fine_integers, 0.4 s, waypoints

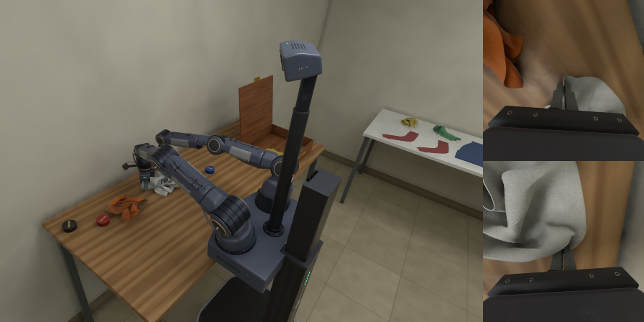R 701 -70 13, 3 0 -100, 100 0 3, 3. L 660 91 17, 1 0 -100, 77 -64 0, 4. Base. Camera -334 825 1006, 43 -71 -55, -81 -58 11
70076,-6985,1342,22088,22037,376,280,66037,9067,1740,28469,13261,114,438,0,0,0

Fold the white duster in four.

70047,-6975,1040,22095,22025,321,0,66020,9066,1265,28462,13269,-29,0,15,85,3
